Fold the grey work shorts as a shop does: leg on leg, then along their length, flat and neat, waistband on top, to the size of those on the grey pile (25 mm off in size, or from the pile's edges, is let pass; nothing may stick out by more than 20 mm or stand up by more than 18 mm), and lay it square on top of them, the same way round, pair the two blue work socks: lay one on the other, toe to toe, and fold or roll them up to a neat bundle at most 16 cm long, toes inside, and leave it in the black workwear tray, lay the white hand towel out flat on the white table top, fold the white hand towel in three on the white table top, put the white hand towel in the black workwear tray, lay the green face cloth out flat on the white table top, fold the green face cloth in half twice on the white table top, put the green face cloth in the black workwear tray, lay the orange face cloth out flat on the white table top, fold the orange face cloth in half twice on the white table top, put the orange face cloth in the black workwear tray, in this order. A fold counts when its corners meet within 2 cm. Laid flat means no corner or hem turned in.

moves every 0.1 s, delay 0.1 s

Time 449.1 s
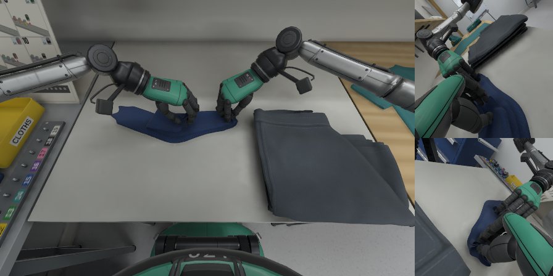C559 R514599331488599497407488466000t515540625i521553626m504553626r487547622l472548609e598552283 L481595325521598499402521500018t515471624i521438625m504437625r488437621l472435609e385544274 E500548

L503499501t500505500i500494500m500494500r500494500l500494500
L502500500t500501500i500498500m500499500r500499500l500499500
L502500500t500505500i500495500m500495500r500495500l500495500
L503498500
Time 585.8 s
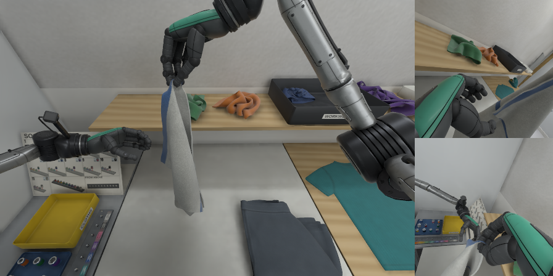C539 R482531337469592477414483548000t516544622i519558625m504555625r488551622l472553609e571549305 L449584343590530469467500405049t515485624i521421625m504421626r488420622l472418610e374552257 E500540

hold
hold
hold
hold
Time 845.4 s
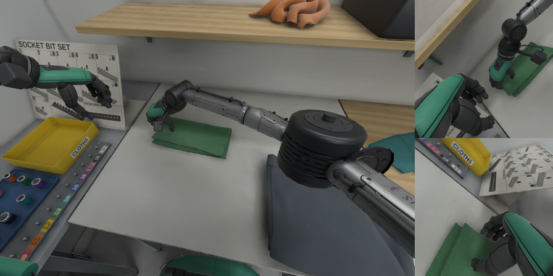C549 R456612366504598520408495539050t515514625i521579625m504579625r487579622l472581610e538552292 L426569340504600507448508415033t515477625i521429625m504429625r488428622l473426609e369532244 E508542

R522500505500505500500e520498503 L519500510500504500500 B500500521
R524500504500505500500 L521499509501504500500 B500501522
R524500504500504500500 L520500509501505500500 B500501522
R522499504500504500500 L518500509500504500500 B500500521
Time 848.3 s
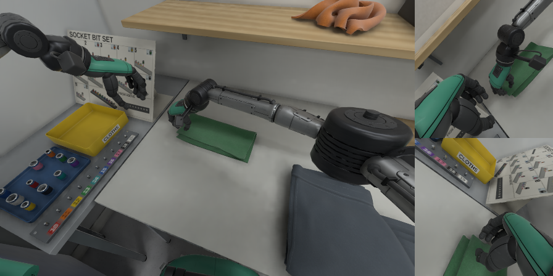C549 R472613366504599512414498550022t515531623i521567625m504569625r487570622l472572609e553552294 L445569349505600506436508424033t515477625i521429625m504429625r488428622l473426609e373532264 E508542

R500500500t500493502i500504501m500502501r500501500l500502500
R499501501
R498503502t500495500i500503500m500503500r500502500l500503500
R498504503i500502500
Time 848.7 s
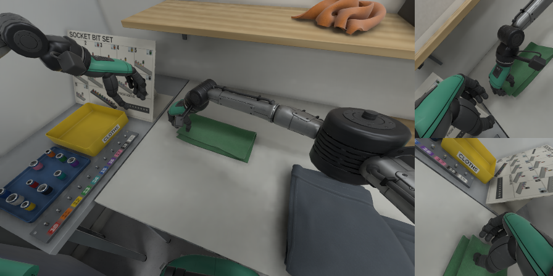C549 R472614367504599512414498550032t515524625i521571626m504571626r487571622l472573609e553552294 L445569349505600506436508424033t515477625i521429625m504429625r488428622l473426609e373532264 E508542

R498504503499500500500
R499505502t500499500
R499506500
hold
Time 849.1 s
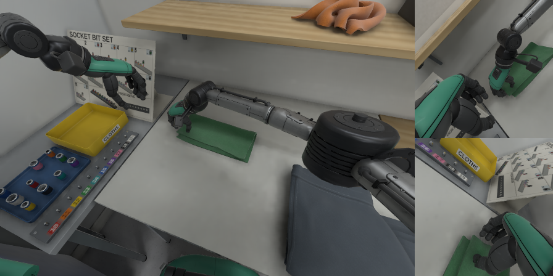C549 R471616368504599511414498550036t515521624i521572626m504572625r487572622l472575609e550553294 L445569349505600506436508424033t515477625i521429625m504429625r488428622l473426609e373532264 E508542

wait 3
R501502500t501500500
hold
R500502500t502500501
hold
R500503500
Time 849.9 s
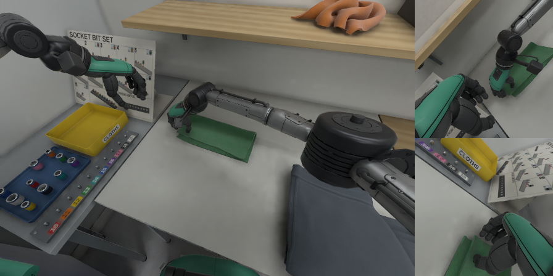C549 R471616368504599511414498550036t514521624i521572626m504572625r487572622l472575609e549554294 L445569349505600506436508424033t515477625i521429625m504429625r488428622l473426609e373532264 E508542

hold
R501503500
hold
Rt503500500
hold
Rt502502500i500498500m500498500r500498500l500498500
R501503500t501505499m500499500r500494500l500494500
R502503499t501503500i500497500m500498500r500497500l500499500
R503503499t501504500r500495500l500495500
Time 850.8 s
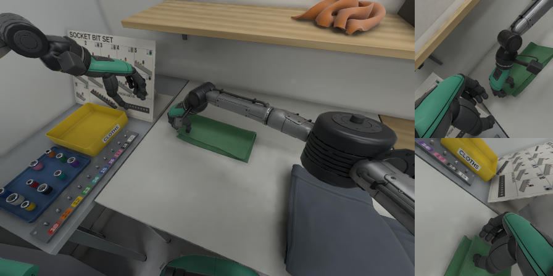C549 R471616368505599511414498550033t514523624i521570626m504571625r487569622l472571609e549554294 L445569349505600506436508424033t515477625i521429625m504429625r488428622l473426609e373532264 E508542

R503503499t502515497i500492498m500496499
R502503499t503529490i499484495m500492497r500496500l500495500
R502503499t505537484i499480493m501489496l501497500
R502502499t504527487i499485495m501490497r500497500l500496500
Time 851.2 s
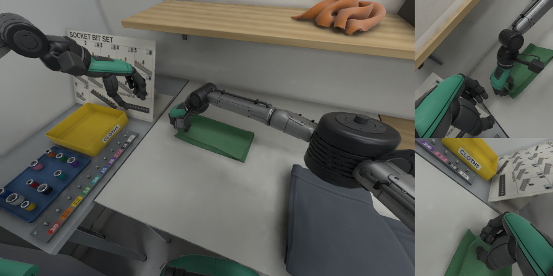C549 R472617367504599511414498550006t516542620i521559623m504565623r487565622l472567610e551554294 L445569349505600506436508424033t515477625i521429625m504429625r488428622l473426609e373532264 E508542

R503501499t503520490i500487496r500497500
R503501499t503520490i500486495m500495499r500496500l500496500
R502502499t503521489i500484495m500494499r500496500l500496500
R502502498t503521489i499483494m500493499r500496500
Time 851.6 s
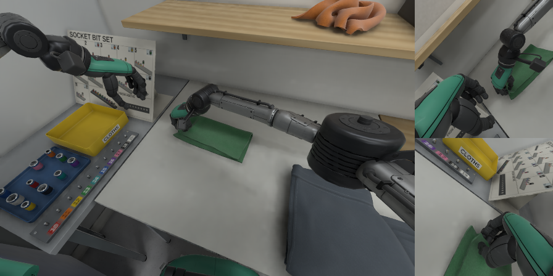C549 R473617367504599511414498550000t517545619i521560623m505560623r487561622l472563610e552554294 L445569349505600506436508424033t515477625i521429625m504429625r488428622l473426609e373532264 E508542

R503503498t503522488i498482494m500493498l500497500
R503503499t503523488m500492498r500497500l500497500
R503503499500500499500i499481493m500492497
R503503499t504524487m500492497r500497500l500498500
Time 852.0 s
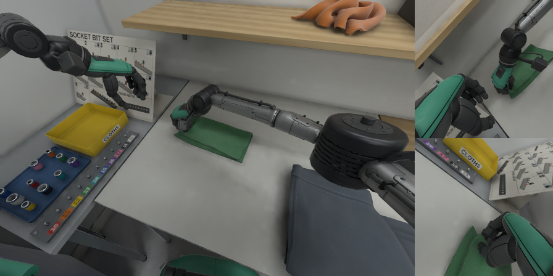C549 R473617366504599511414498550000t516545620i519559624m504559624r487557622l472559610e553555294 L445569349505600506436508424033t515477625i521429625m504429625r488428622l473426609e373532264 E508542

Rt504525487i500480493m500491497l500498500
Rt503525486i499480492
Ri499479492r500498499
Rt504527485m501490496l501498500
Ri498479491r500498500
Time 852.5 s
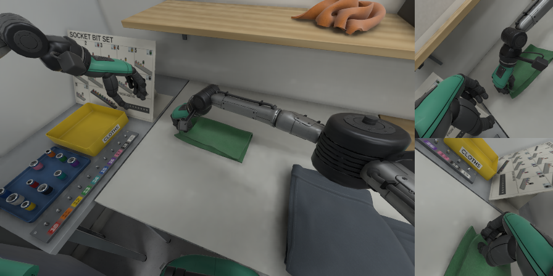C549 R474617366504599511414498550000t517545621i522559625m503558624r487555622l472556610e554555294 L445569349505600506436508424033t515477625i521429625m504429625r488428622l473426609e373532264 E508542

Ri496479491
Rm501491496r500498500l500499500
R501503500t503527485i498478491
hold
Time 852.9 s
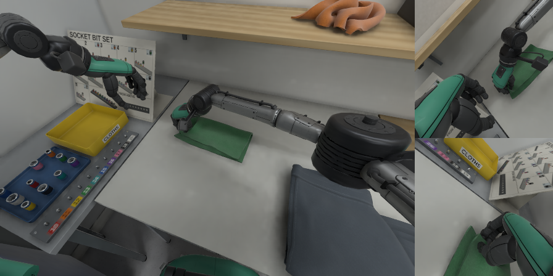C549 R474617366504599511414498550000t517545621i521559625m504556624r487552622l473555610e554555294 L445569349505600506436508424033t515477625i521429625m504429625r488428622l473426609e373532264 E508542

hold
R501497499t503528484i499477490m500491496l500499500
R502495498
R502492498m501490496
R502491497r500499500
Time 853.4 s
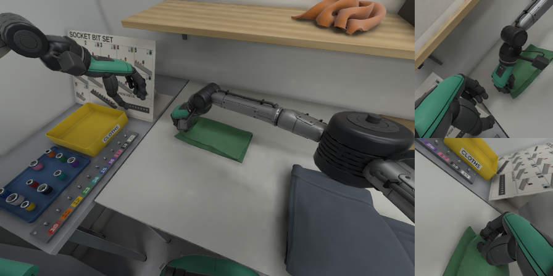C549 R474616365505599511414498550000t518545621i523559626m503556624r487552622l472554610e555554294 L445569349505600506436508424033t515477625i521429625m504429625r488428622l473426609e373532264 E508542

R501493495
R500497494t502529484l500499500
R500499494
R501500494
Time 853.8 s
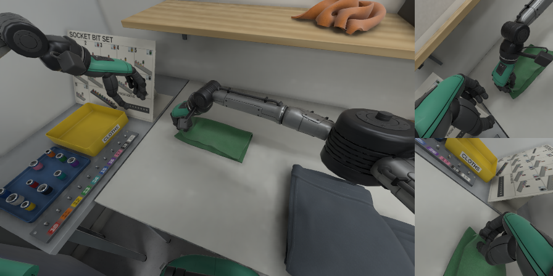C549 R475613363505599511414498550000t518545621i524558626m505555625r487551622l472553610e558553294 L445569349505600506436508424033t515477625i521429625m504429625r488428622l473426609e373532264 E508542

R501500493t502529483i496476490m500490495r500499500
R501500494
R501500496
Rt503530483i498475489l500499500
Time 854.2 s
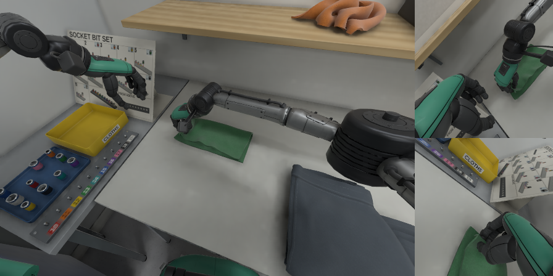C549 R475613361505599511414498550000t517545622i521559626m504555625r487550622l472552610e560553293 L445569349505600506436508424033t515477625i521429625m504429625r488428622l473426609e373532264 E508542

Ri499475489r500499500
hold
Rm501490495
hold
R499499499t503530482
R498499497
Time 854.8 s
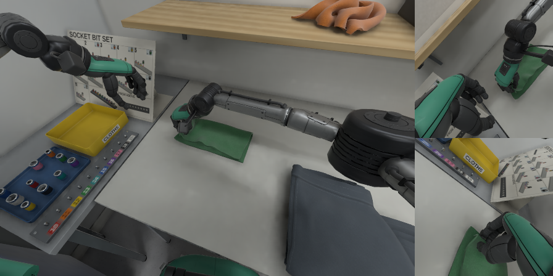C549 R475613360505599511414498550000t517546622i522559626m504555625r487549622l472552610e560553293 L445569349505600506436508424033t515477625i521429625m504429625r488428622l473426609e373532264 E508542

R498499496
R498499496t503529483
Rt501521489i498481492m501493497r500502500l500502500
R498500500t499505498i499491497m500498499r500506500l500505500
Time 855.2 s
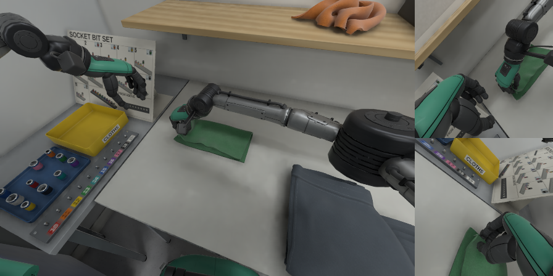C549 R474613359505599511414498550000t518546622i522559626m504555625r487549622l472552610e561553293 L445569349505600506436508424033t515477625i521429625m504429625r488428622l473426609e373532264 E508542

R498500501t498487502i499503499m500507500r500510500l500510500
R497500500t497490502i499498499m500503500r500507500l500507500
R498499501t497484502i499503498m500508500r500509500l500508500
R498498501t498493501i500501499m500502500r500504500l500504500
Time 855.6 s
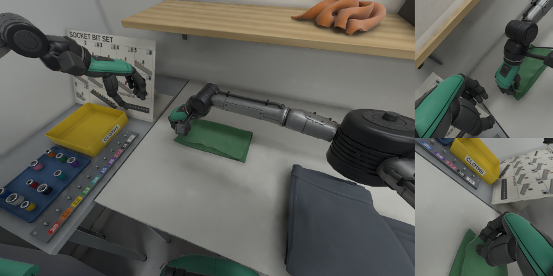C549 R473613359505599511414498550007t516537624i521560626m504559625r487558621l472560610e560553293 L445569349505600506436508424033t515477625i521429625m504429625r488428622l473426609e373532264 E508542

R498498501t500492500i500507500m500507500r500508500l500507500
R498498502t501499500i500503501m500502500r500503500l500503500
R498498502t501494500i500507500m500507500r500507500l500508500
R497497501t500498500i500503500m500502500r500502500l500503500
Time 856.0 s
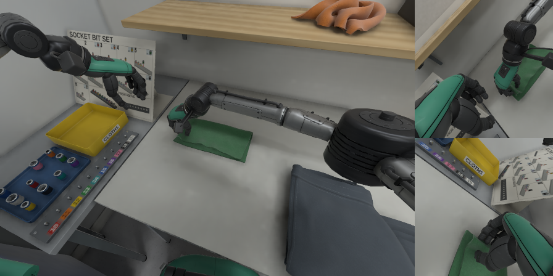C549 R472613360505599511414498550021t515528624i521564625m504565625r487565621l472566610e558553294 L445569349505600506436508424033t515477625i521429625m504429625r488428622l473426609e373532264 E508542

R498496502499500499500t500493500i500507500m500507500r500507500l500508500
R499494503499499498500t500498500i500502500m500502500r500502500l500502500
R499493503499499497500t500493500i500507500m500507500r500507500l500507500
R499493503499499497500t500490500i500510500m500510500r500510500l500510500
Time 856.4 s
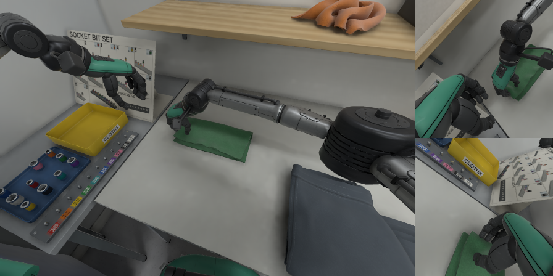C549 R472611361506599510413500550032t515523624i521570625m504570625r487571622l472573610e556552294 L445569349505600506436508424033t515477625i521429625m504429625r488428622l473426609e373532264 E508542

R500495502499500499500
hold
hold
hold
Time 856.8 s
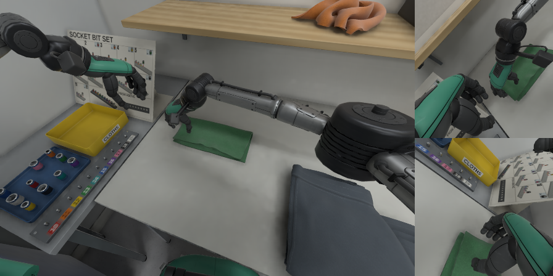C549 R472609362508599509413503549051t515514624i521580625m504580625r487580622l472583610e554550295 L445569349505600506436508424033t515477625i521429625m504429625r488428622l473426609e373532264 E508542

R501501505499499498500
R503502509498499497500
R504502511498499497500
R504502511498499497500
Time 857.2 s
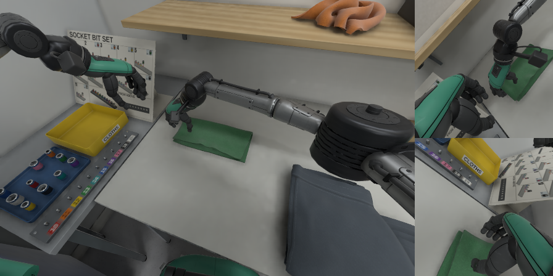C549 R472610364510599507413506549052t515514624i521580625m504580625r487581621l472583610e552550295 L445569349505600506436508424033t515477625i521429625m504429625r488428622l473426609e373532264 E508542

R504502511498499497500
R504502509498499498500
R503501506499499499500
R501500502
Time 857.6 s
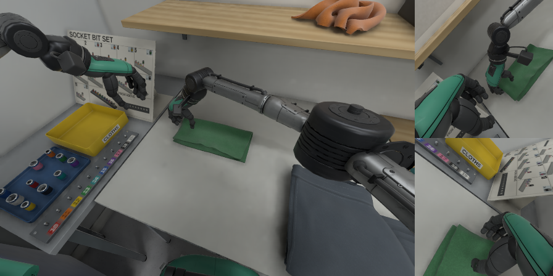C549 R474611368514599504412511547052t515514624i521580625m504580625r487581621l472583610e544550294 L445569349505600506436508424033t515477625i521429625m504429625r488428622l473426609e373532264 E508542

hold
hold
R498503500501499501500
R497506500501498502500
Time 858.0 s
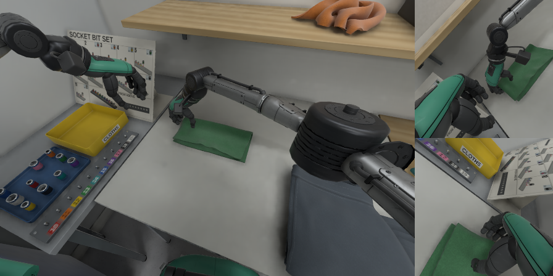C549 R474611369514599504412511546052t515514624i521580625m504580625r487581621l472583610e543550294 L445569349505600506436508424033t515477625i521429625m504429625r488428622l473426609e373532264 E508542

R496507500500498503500
R496507500500498503500
R497508500
R499508500
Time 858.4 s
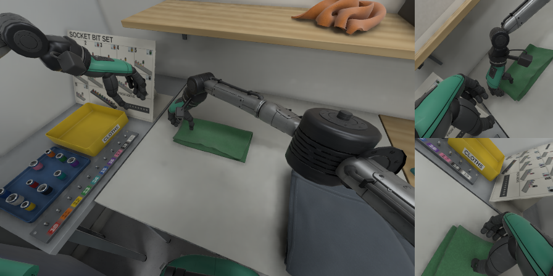C549 R472614369511599505410507543052t515514624i521580625m504580625r487581621l472583610e542552293 L445569349505600506436508424033t515477625i521429625m504429625r488428622l473426609e373532264 E508542

R500505500
hold
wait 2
R500500500
R500502500
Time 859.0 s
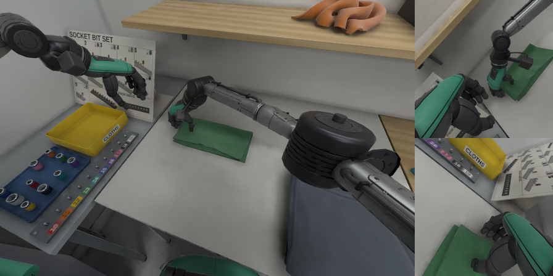C549 R472616369511599505410507543052t515514624i521580625m504580625r487581621l472583610e541553293 L445569349505600506436508424033t515477625i521429625m504429625r488428622l473426609e373532264 E508542

R500503500
R500504500
R501504500
hold
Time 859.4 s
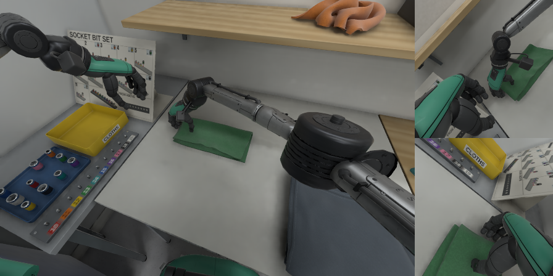C549 R472617369510599505410507543052t515513624i521579625m504580625r487581621l472583610e540553293 L445569349505600506436508424033t515477625i521429625m504429625r488428622l473426609e373532264 E508542

hold
R501504500i500501500
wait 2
Ri500502501
R502504499t500502500i500500501r500495500l500496499
R503504499t501509499i500496500m500498500r500494500l500494499
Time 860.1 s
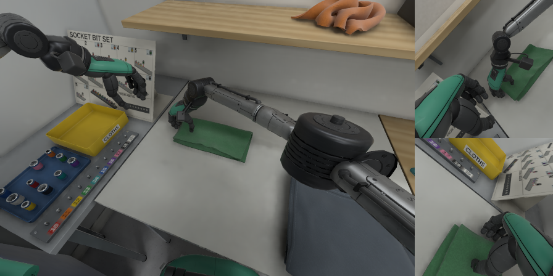C549 R472617369510599505410507543052t515513624i521579625m504580625r487581621l472583610e540554293 L445569349505600506436508424033t515477625i521429625m504429625r488428622l473426609e373532264 E508542

R503504499t501519497i500491499m500495499
R504504498t502530493i500483497m500491498r500497500l500497500
R505504498t503536487i500478495m500488497r500497500l500497500
R504503498t503526491i500483496m500489498r500494500l500494500
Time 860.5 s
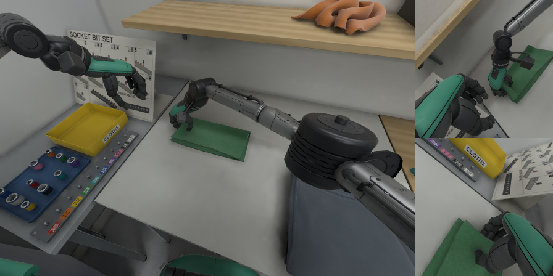C549 R473617369510599505410507543021t516535620i521568624m504574624r487575622l472577609e542554293 L445569349505600506436508424033t515477625i521429625m504429625r488428622l473426609e373532264 E508542

R503502498t501511496m500492499r500492500l500492500
R503502498t500501502i499494500m500496501r500492500l500492500
R503503498t500498502m500497501r500493500l500494500
R504504498t499496503i500496500r500495500l500495500
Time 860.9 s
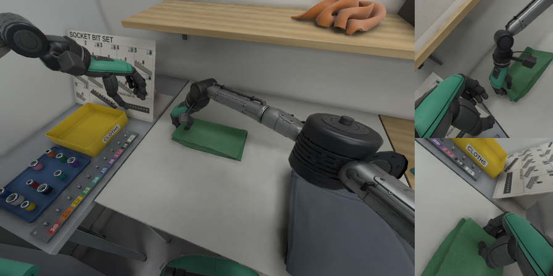C549 R474617368510599506410507543005t517545618i521563624m504566623r487566622l472568609e544554293 L445569349505600506436508424033t515477625i521429625m504429625r488428622l473426609e373532264 E508542

R505505499i500495499m500497500r500495500l500496500
R505505499t499496502i500497500m500498500
R505504498t500503500i500494499m500497500l501498500
R505505498t501506498i500492498m500496499
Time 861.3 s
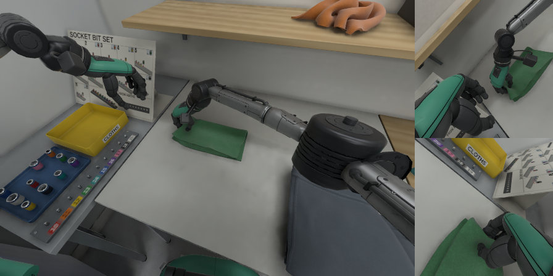C549 R475617368510599506410506543006t516542620i520562624m504563624r487561622l472563609e546555293 L445569349505600506436508424033t515477625i521429625m504429625r488428622l473426609e373532264 E508542

R505505498t502516493i500487496m501493498r500498500l500498500
R505505498t502517492i500485495m501493498l500498500
R505504498t503522489i499483494m501492497r500498500l500498500
R505504498t503523488i499482493m500491497r500498500l500498500
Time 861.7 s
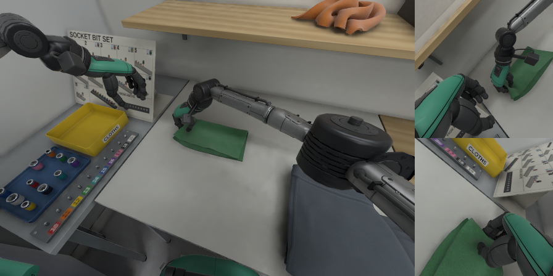C549 R476617367510599506410506543002t517544620i521561624m504561624r487559622l472561609e548555293 L445569349505600506436508424033t515477625i521429625m504429625r488428622l473426609e373532264 E508542

R505505498i499481493r500498500l500498500
R505505499t503523487m500490496r500498500
R505505499t503524487i500479492r500498500l500498500
R505505499m501490496
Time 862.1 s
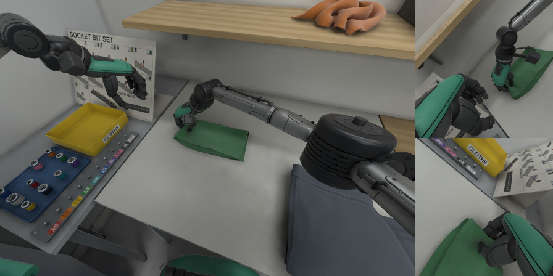C549 R477617367510599506410506543001t517545620i521561625m504561625r487557622l472559609e550555294 L445569349505600506436508424033t515477625i521429625m504429625r488428622l473426609e373532264 E508542

Rm501489496r500498500
R502505498t502525486l500499500
Ri496479492l500499500
hold
